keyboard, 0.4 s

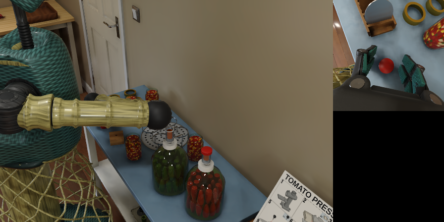R -352 1119 1586, 6 86 51, 99 0 -12, 68. Camera 1911, -1 56 83, 100 2 0

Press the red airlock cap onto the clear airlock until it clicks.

> f1 x40
